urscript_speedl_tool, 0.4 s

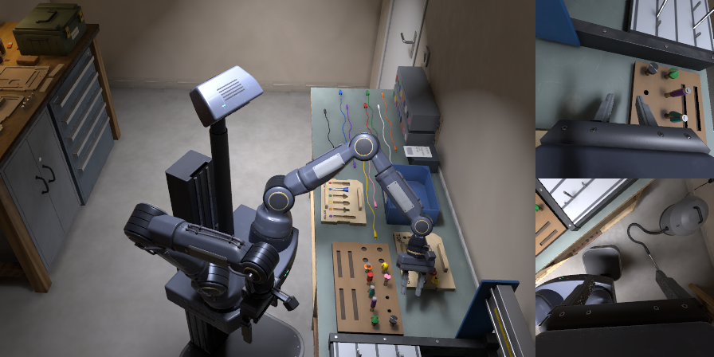R -18 1068 684, 0 100 0, -52 0 -85, 110. L 469 1340 965, -13 81 -57, -99 -15 2, 40. Base. Camera 1426, 0 66 75, 100 0 0

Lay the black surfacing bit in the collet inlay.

speedl(in_tool([0.000, 0.000, 0.000, 0.00, 0.00, 0.00]), a=5) # right
rq_move(0) # right
speedl(in_tool([0.127, 0.121, 0.093, -0.39, 0.60, 0.77]), a=5) # left
rq_move(163) # left
set_base([0.000, 0.000, 0.000])
